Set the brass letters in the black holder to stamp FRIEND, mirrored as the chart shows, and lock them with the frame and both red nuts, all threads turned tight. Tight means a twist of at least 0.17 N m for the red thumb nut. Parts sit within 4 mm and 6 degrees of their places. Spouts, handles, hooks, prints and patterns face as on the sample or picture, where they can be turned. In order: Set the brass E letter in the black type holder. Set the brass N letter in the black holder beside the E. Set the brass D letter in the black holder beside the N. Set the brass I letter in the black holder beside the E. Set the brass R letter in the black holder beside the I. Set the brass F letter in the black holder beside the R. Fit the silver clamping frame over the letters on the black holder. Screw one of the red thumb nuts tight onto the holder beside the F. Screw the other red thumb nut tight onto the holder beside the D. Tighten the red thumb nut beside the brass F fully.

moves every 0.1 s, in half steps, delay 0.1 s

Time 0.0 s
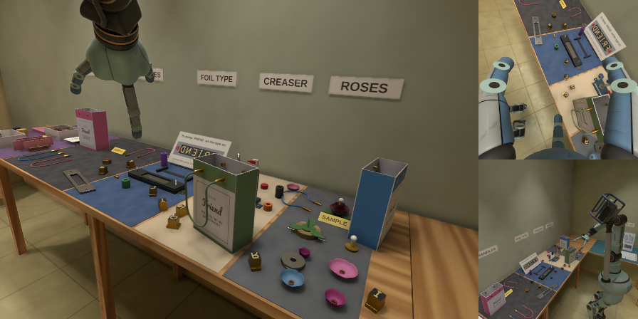C518 R444511381470567568595519523142t500418647i571541647m429541647e398423302

hold
B503499502
B511495509
B521490517
B532485525
B542481533
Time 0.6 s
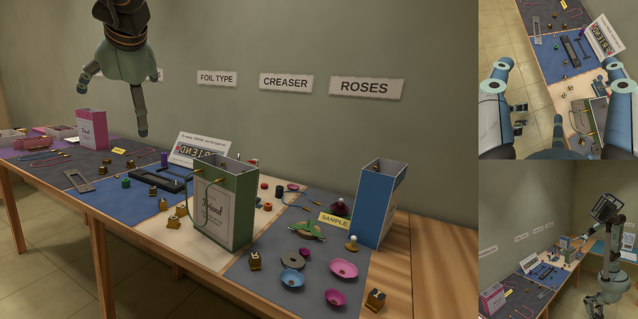C518 R447510383468567567595519526142t500418647i571541647m429541647e403423303

B549478539
B554476543
B558475547
B560475548
B560475547
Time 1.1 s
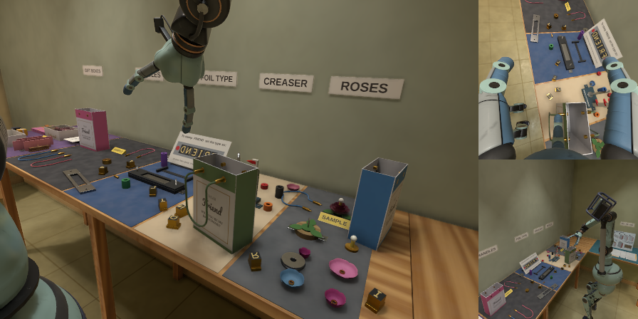C518 R464510398457567561589519541142t500418647i571541647m429541647e431423310

B557476545
B551478541
B545480536
B536484529
B527487522
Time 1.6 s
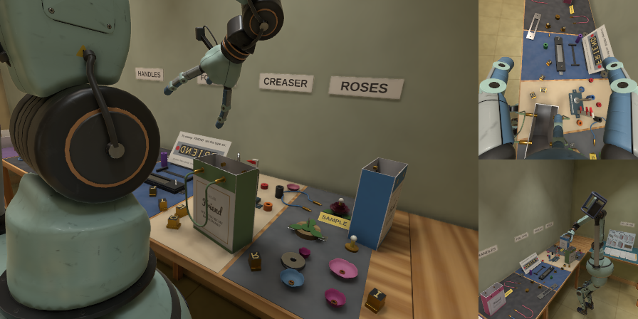C518 R479511415448567553582520554142t500418647i571541647m429541647e461423324

B517492514
hold
hold
hold
hold
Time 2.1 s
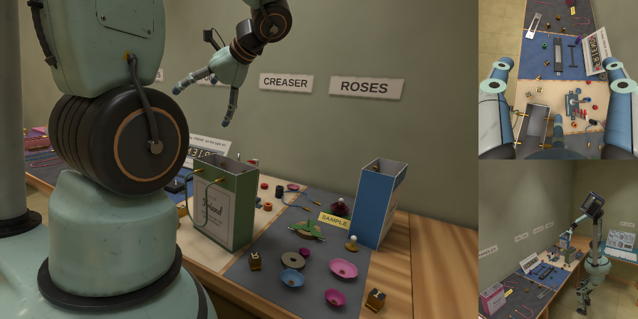C518 R481511419447567552580519557142t500418647i571541647m429541647e469423328

hold
hold
hold
hold
hold
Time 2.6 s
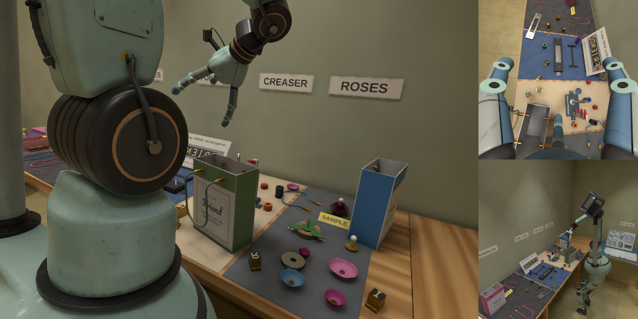C518 R481511419447567552580519557142t500418647i571541647m429541647e468423328

hold
R509500507499498498500t500512500i490494500m510494500
R522500517500496496500
R545500531501494491500t500510499i491495499m509495499
R563502541499492487500t500507499i491495499m509495499
R579504549500492485500t500506500i490495500m510495500
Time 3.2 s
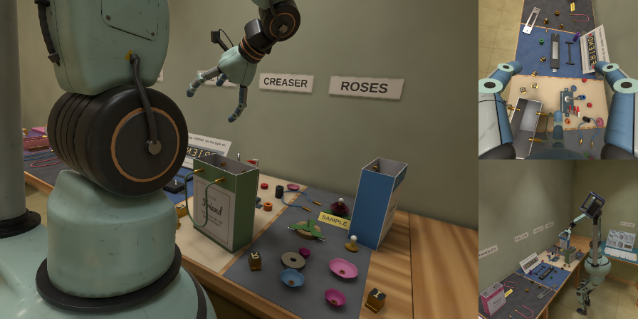C518 R490511425448570549578515561118t500432646i558533647m442533647e474424336

R590508553499490483500t500505500i490494500m510494500
R594512554499490481500t500506500i489494500m511494500
R595516551499490481500t500507500i490494500m510494500
R595520547499490481500t500508500i490494500m510494500
R598526541496492480500t500509500i490494500m510494500
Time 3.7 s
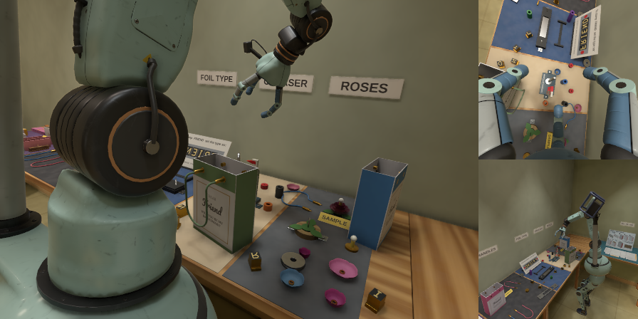C518 R513514437455578543573504568090t500442647i544525647m456525647e486428349

R599528539496494480500t500509500i490494500m510494500
R597530535497494482500t500509500i490494500m510494500
R598534533497492482500t500511500i490494500m510494500
R599538528496492480500t500512500i495497500m505497500
R597540524496494480500t500512500i495497500m505497500
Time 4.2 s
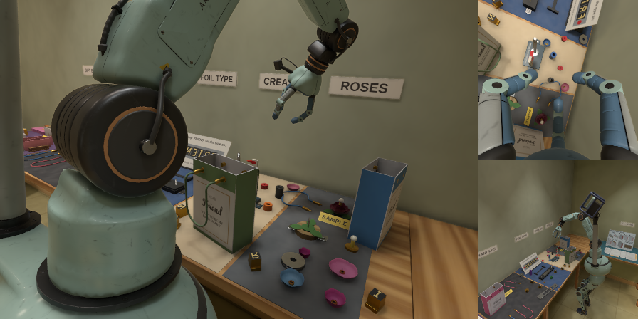C518 R540523447466587537568495574057t500457647i529517647m471517647e502439364

R597542520494494481500t500511500
R598546515494494481500t500507498i488493496m512493496
R596548512494496481500t500504500i499500500m501500500
R594550508494496481500t500509497i491495496m509495496
R595552504491494480500t500501501i505503502m495503502
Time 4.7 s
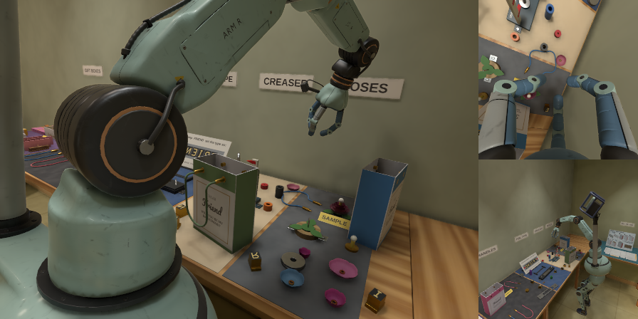C518 R570536451481594529561488578035t500472645i521512645m479512645e519458376

R595556499491496480500
R592558496492496482500
R589562491492496482500
R588564487491496480500t500499500
R584566482491496480500
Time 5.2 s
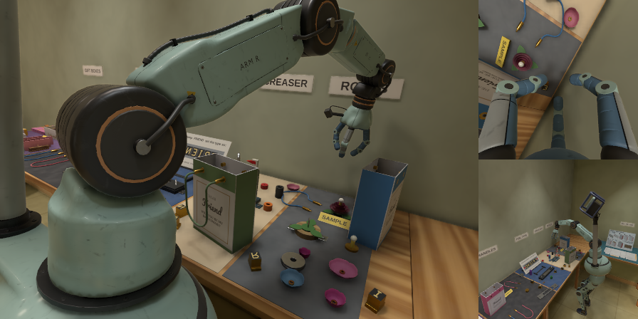C518 R593551449494598521556486582042t500471647i525515647m475515647e530475380

R575566482490496482500
R559564482491496484500
R545558483495496487500
R528540488497496493500
R513526495498498496500
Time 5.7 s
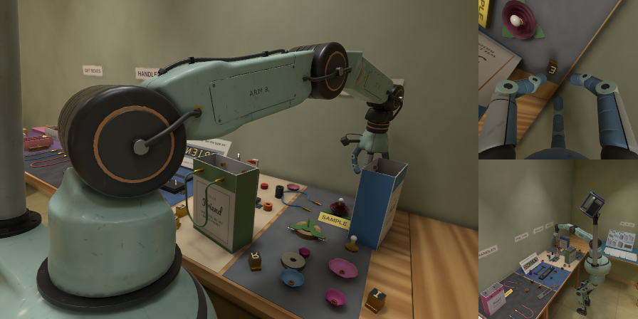C518 R610568444507599514550484585043t500471646i525515647m475515647e538494382

R504514498
hold
hold
hold
R500508500500498500500i499499500m501499500
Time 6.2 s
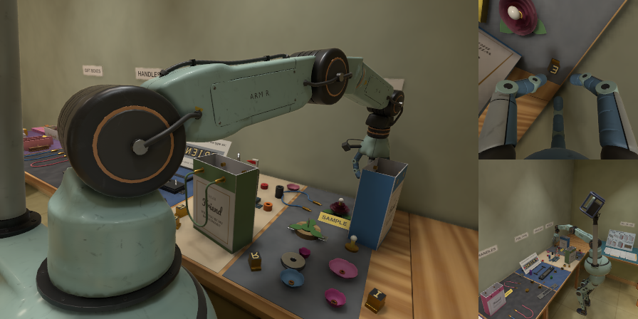C518 R611570444508599514550484585043t500471646i525515647m475515647e538496382

R501520497500496500500t500504499i494496498m506496498
R501538497500494500500t500501500i499499500m501499500
R501550497500492500500
R501556497500492500500
R501552497500492500500
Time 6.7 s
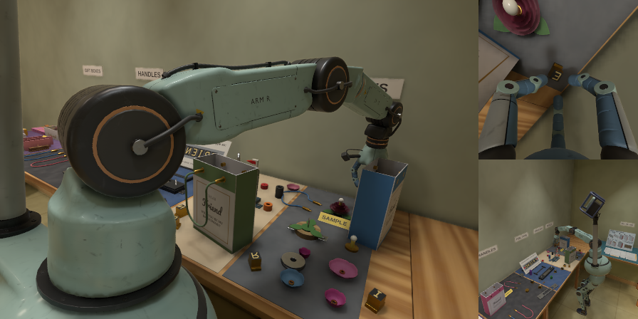C518 R611581443507599514545484588039t500472646i524513647m476514647e539501382

R500544500
R501534502
R498524501
R500514500
R500506500
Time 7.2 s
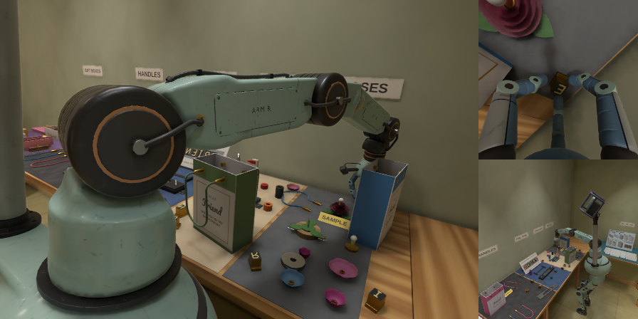C518 R611589443506599514543484589039t500472646i524514647m476514647e540507382

hold
hold
Rt500505500i495497500m505497500
Rt500511500
Rt500507500i495497500m505497500
Rt500505500i495497500m505497500
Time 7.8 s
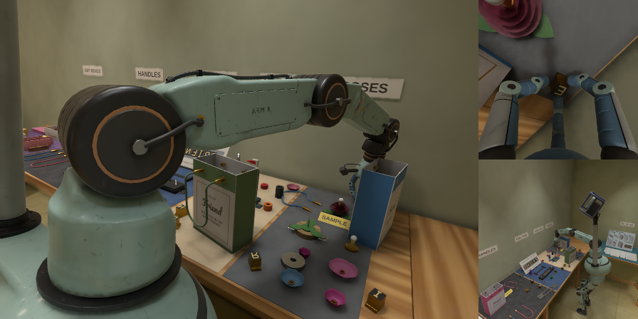C518 R611590443506599514543484589029t500479647i520511647m480512647e540507382

Rt500501500i497499499m503498499
Rt500505498i492496496m508496496
Rt500509496i487493493m513493493
Rt500511494i484492491m517492491
Rt500509496
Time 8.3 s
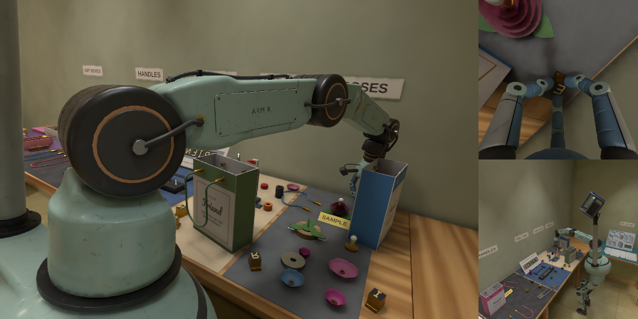C518 R611590443506599514543484589021t500484645i518509646m482508646e540507382

hold
hold
R500486500
R500470500
R496446500501500497500
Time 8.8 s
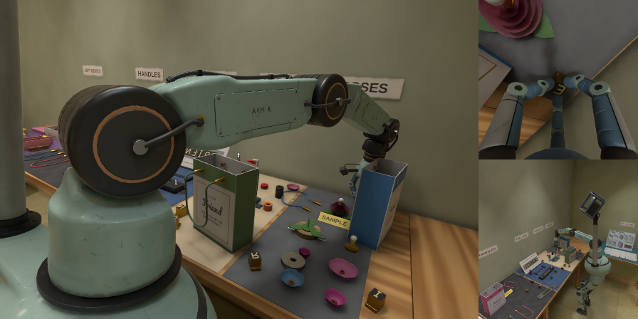C518 R611589443506599514543484589019t500485645i517508645m483508646e540506382

R488426503502500495500
R470424512507504486500
R455434517513508479500
R436444518515510479500
R416460527515516485500
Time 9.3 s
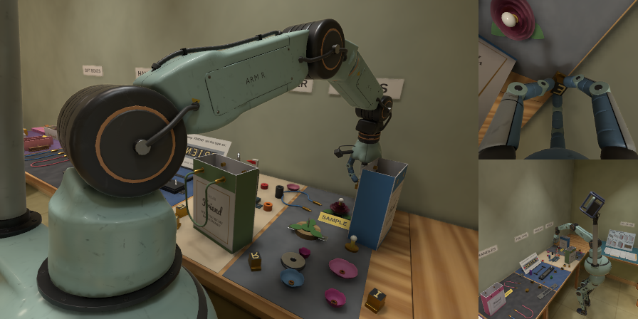C518 R606572446517597520544475586019t500485645i517508645m483508646e532481381

R402478535516520496500
R397492539513524505500i484494492m516494492
R397498539512526512500
R399500538511526515500
R397500539511528515500
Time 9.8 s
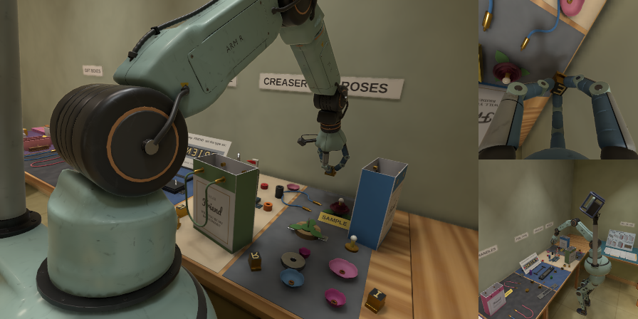C518 R578566456524593528561463570019t500485645i517508645m483508646e514460383

R396500541511528515500
R397500539509526516500
R399498538509526516500
R396498537510528518500i484495492
R395500533508528518500
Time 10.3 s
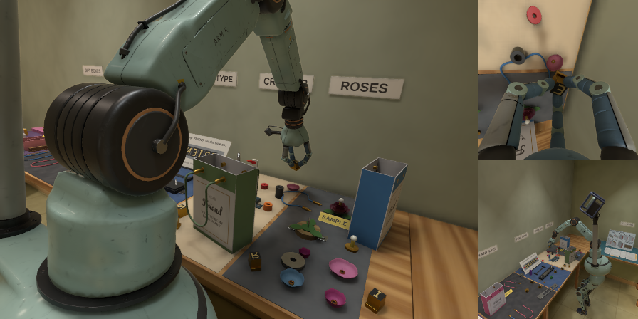C518 R552566466519593531579467551019t500485645i517508645m483508646e504456386

R395500529507528517500
R395498524507526517500
R392498521508526518500
R393500519506528519500
R393500514505528517500
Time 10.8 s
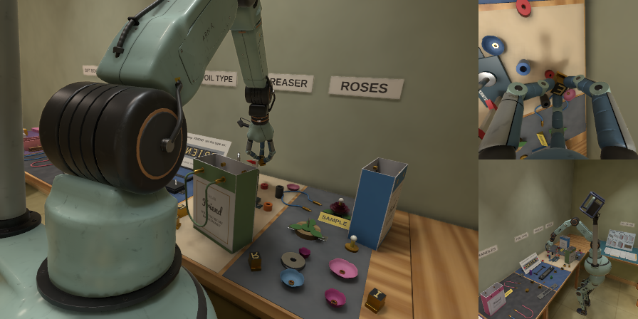C518 R522566474513593534594478526019t500485645i517509645m482508646e492453388

R392500511505526517500
R390498507503526518500t500507496m517495491
R390498503503528518500
R390500501503528518500
R391500498501528519500
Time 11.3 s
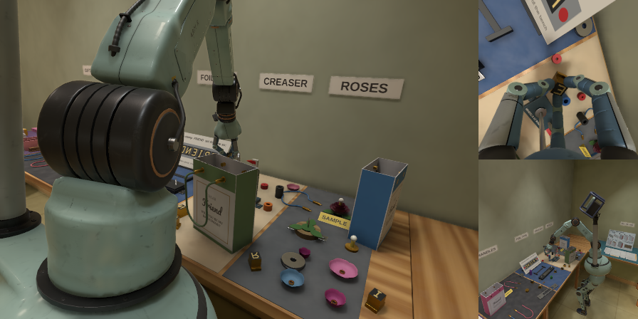C518 R492566477506594535600493499019t500485644i517509645m483509646e481450389

R392498495501528519500
R391498494501526519500
R389500494500526520500
R389500494500528520500i483495492m517495492
R392500495494526516500
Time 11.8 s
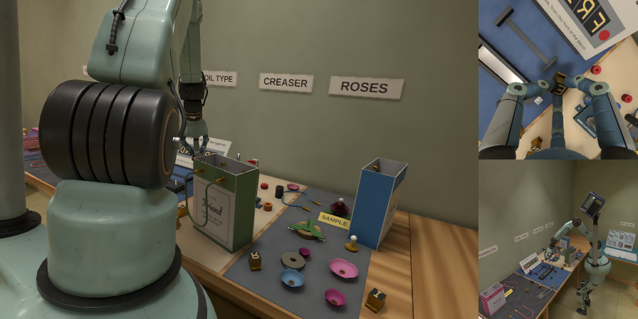C518 R462566476499594535596511474019t500485644i517509645m483509645e469449389

R394500497479524507500
R399504501465520495500
R411510505454516483500
R424516504451512477500
R438528502461506479500
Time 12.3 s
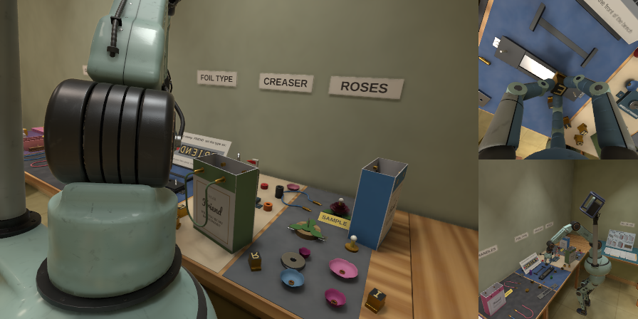C518 R432568475508599507587497451019t500485644i517509646m483509645e450465401

R459534500475504487500t500506497
R482530499
R496522500497500499500i483496492
hold
R502502499
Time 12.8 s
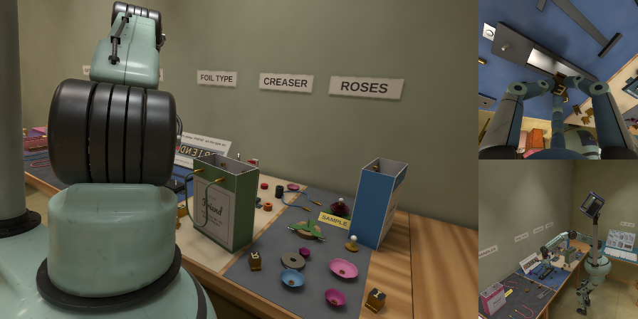C518 R424575474516598490585481451019t500485644i517509646m483509645e443477406

Rm518495492
hold
R499502503
R498510505
R498520505501502502500
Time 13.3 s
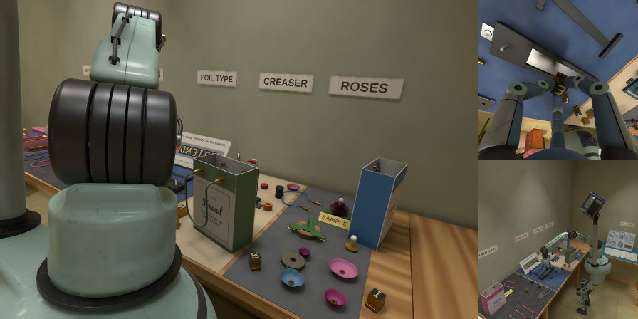C518 R424576474516598491585482451019t500485644i517509646m483509646e443478406

R497528503501504502500
R499526503501504502500
R499518503i482495492
R500510500
R500504500
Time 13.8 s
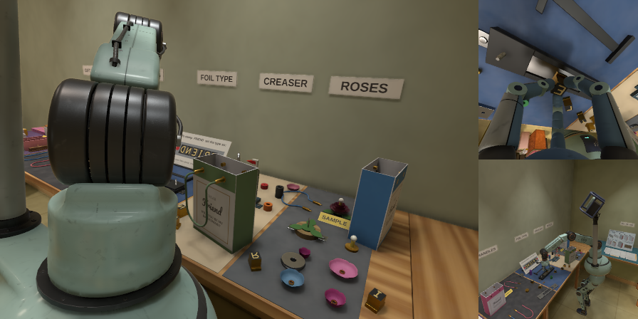C518 R424582475514599490584483449019t500485644i517509646m482509646e443482408

R500500500
hold
Rt500505498i482495491
R500500500m519495491
R499504498
R499506498
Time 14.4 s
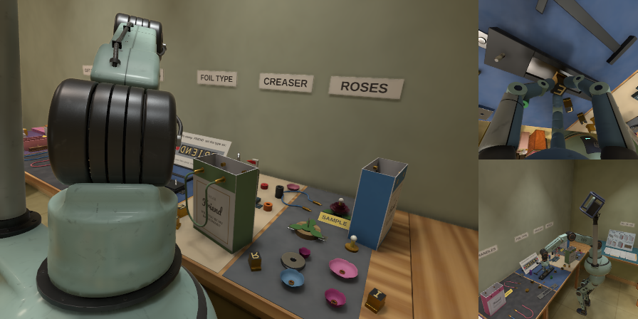C518 R424582475514599491584483449020t500485645i517509646m483509646e443482408

R500504500
R500504500
R500504500
R500506500
R500506500
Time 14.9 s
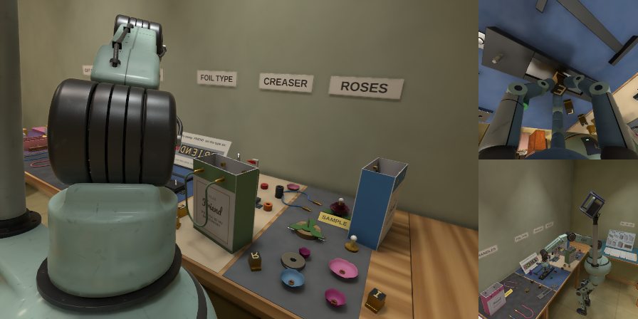C518 R424584475514599491584483449020t500485645i517509646m483509646e443483408

R500508500
R500508500
R500508500
R500506500
R500506500
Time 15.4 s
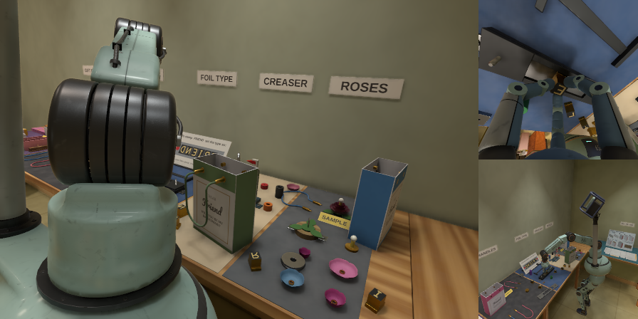C518 R424586475514599491584483449020t500485645i517509646m483509646e443484409

hold
Rm518496492
R500500500
hold
Rm519495491
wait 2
Rm518496491
Rt500502499i490497496m511498496
Rt500501500i499500500m501500500
R500496500t500498500i502501500m498501500
R500484500t500496500i503502500m497502500
R501464497503500501500t500489501i507504500m493504500
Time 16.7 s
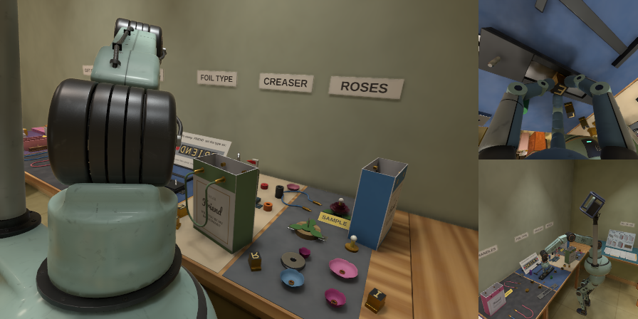C518 R424586475514599491584483449022t500485645i519510646m481510646e443484409

R503442492t500489501i507504500m493505500
R510430483509492505500t500492501i504503500m496503500
R523436467523476514500t500496501
R533450454535462520500t500498501
R534468447538452519500i500501501
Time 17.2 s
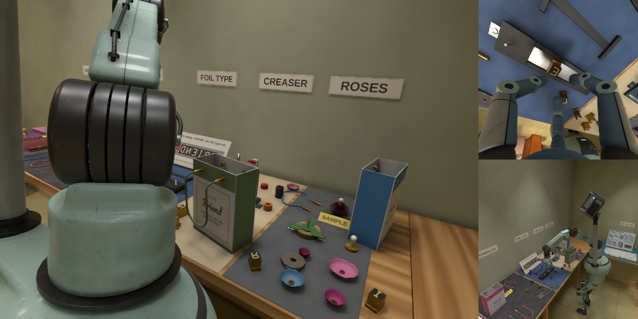C518 R426572472509600501589492455041t500472646i525514646m474514646e448466401

R534482442538448512500t500499500
R538490441534444503500
R541494437523440493500
R540500435511438485500
R542502435503438477500
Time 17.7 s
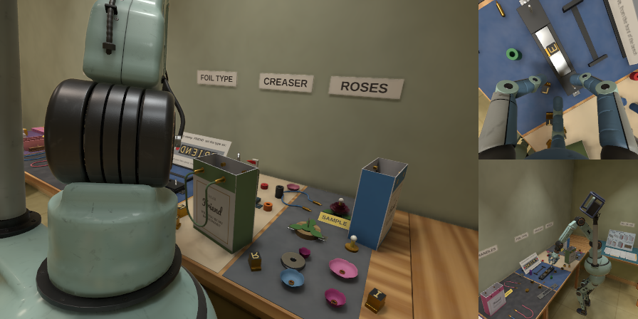C518 R437566455492594533599504511042t500471646i525515647m474514646e462441380

R543500437498438475500
R543498437496436476500
R543500437494436476500
R541500437491438478500
R540500440484438478500
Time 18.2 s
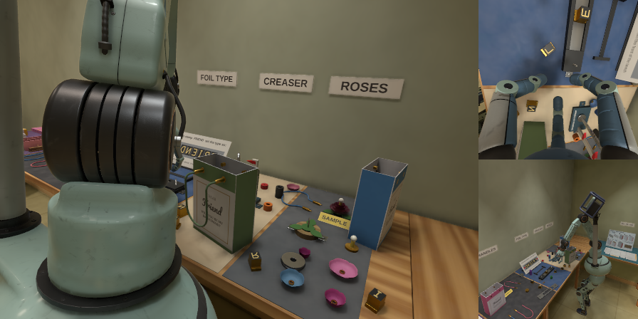C518 R448566439495595529579486560042t500471646i525515647m474514646e466436372

R540502444479440481500
R538506447471440484500
R537510448471446488500
R534518451475458493500
R528522462484472498500
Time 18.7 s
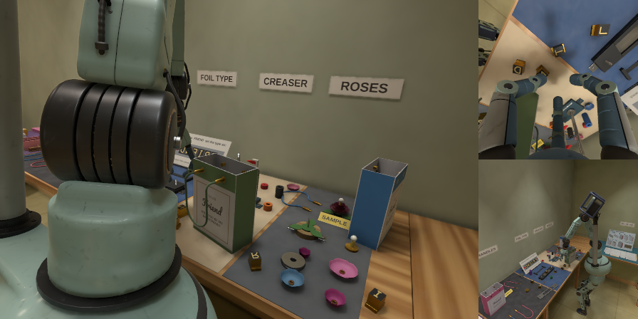C518 R459568423499600508532493594042t500471646i525515647m474514646e470434369

R517522478493486499500
R506518489497496499500
hold
hold
hold
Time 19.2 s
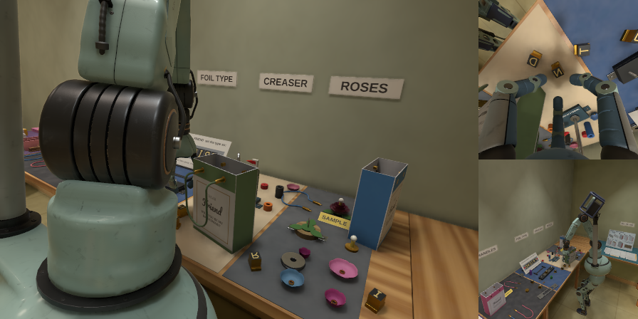C518 R463572417500600500519500598042t500471646i525515647m474514646e471436372

R501508502t500502500i497498499m502499500
R500520504t500506498i491495497m507496498
R500534504t500503499i496497498m503499499
R500546504t500499501i502501501m499501501
R499550503
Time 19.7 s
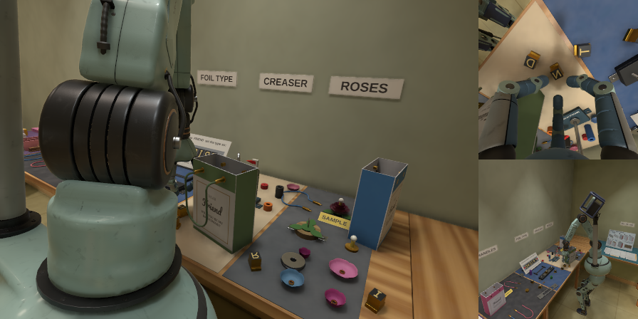C518 R463576418500600500520500598032t500475645i519512645m479512645e471438375

R500548500t500498501
R500540500
R500530500
R500520500
R500512500
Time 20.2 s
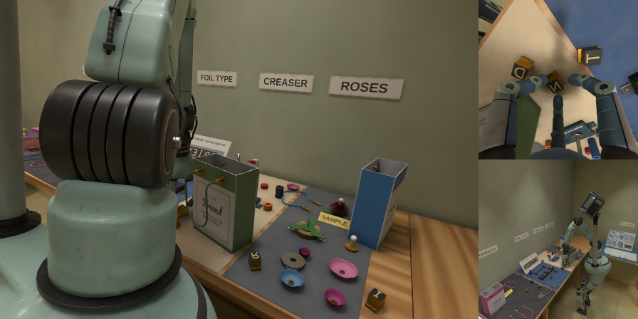C518 R463588418500600500520500598039t500472647i524514647m476514647e470445385

R500506500
hold
hold
hold
Rt500505500i495497500m505498500
hold
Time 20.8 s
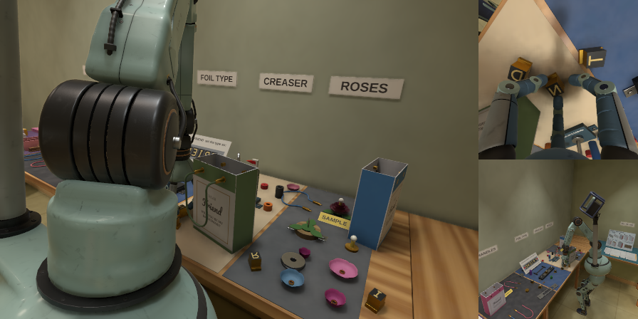C518 R463590418500600500520500598039t500472647i524514647m476514647e470446387

Rt500505500i495497500m505497500
Rt500505500i495497500m505497500
Rt500505500m504497500
Rt500504499i495497498m504497498
Rt500508496i491494494m510493494
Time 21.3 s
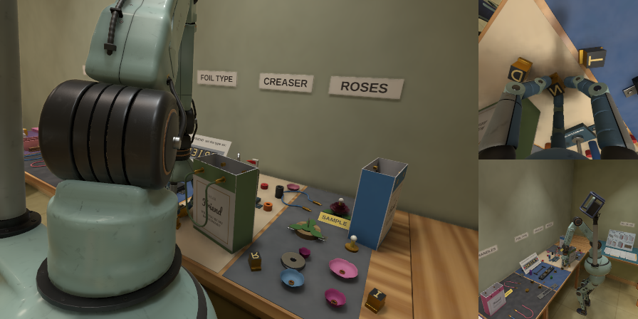C518 R463590418500600500520500598024t500479647i516510647m482511647e470446386

Rt500512493i486492491m516490490
Rt500512494m514489491
Rt500509496i494497497m510490494
Rt500507497i497499499m507491496
hold
